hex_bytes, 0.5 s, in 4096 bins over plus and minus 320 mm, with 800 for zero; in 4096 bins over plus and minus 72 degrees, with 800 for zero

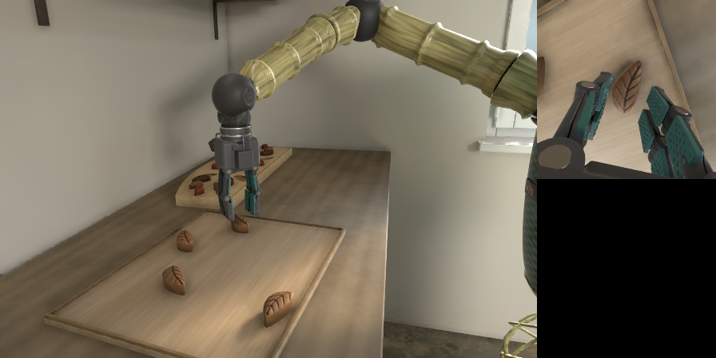R -68 302 806, 0 100 0, 90 0 43, 43. Base. Camera 362, -1 29 96, 100 2 0

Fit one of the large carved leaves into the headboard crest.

7FF7F68928018007F9C8F800800800
